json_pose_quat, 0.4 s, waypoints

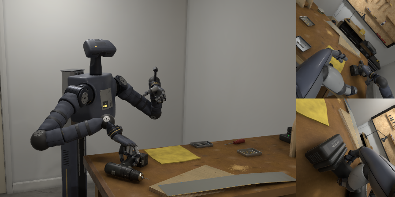R 460 -386 28, 18 -32 -93, 98 8 16, 40, tips 16 19 124, 25 73 125, 6 74 125, -10 40 58, -21 40 52. L 393 30 262, -16 -95 -26, -98 11 19, 79, tips 15 1 124, 24 -91 126, 6 -95 125, -10 -40 66, -21 -39 60. Camera 1150 -1770 612, -39 90 -18, 92 40 2
{"right": {"position": [0.460, -0.386, 0.028], "rotation": [0.178, 0.675, 0.713, -0.057], "gripper": 0.040, "thumb": [0.016, 0.019, 0.124], "index": [0.025, 0.073, 0.125], "middle": [0.006, 0.074, 0.125], "ring": [-0.010, 0.040, 0.058], "little": [-0.021, 0.040, 0.052]}, "left": {"position": [0.393, 0.030, 0.262], "rotation": [0.502, 0.568, -0.553, 0.347], "gripper": 0.079, "thumb": [0.015, 0.001, 0.124], "index": [0.024, -0.091, 0.126], "middle": [0.006, -0.095, 0.125], "ring": [-0.010, -0.040, 0.066], "little": [-0.021, -0.039, 0.060]}}

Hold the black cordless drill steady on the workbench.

{"right": {"position": [0.427, -0.335, 0.028], "rotation": [0.183, 0.505, 0.843, -0.017], "gripper": 0.025, "thumb": [0.020, 0.064, 0.106], "index": [0.022, 0.049, 0.118], "middle": [0.005, 0.052, 0.117], "ring": [-0.010, 0.041, 0.057]}, "left": {"position": [0.442, -0.058, 0.232], "rotation": [0.417, 0.541, -0.663, 0.308], "gripper": 0.056, "thumb": [0.015, -0.012, 0.124], "index": [0.024, -0.081, 0.126], "middle": [0.006, -0.083, 0.125]}}
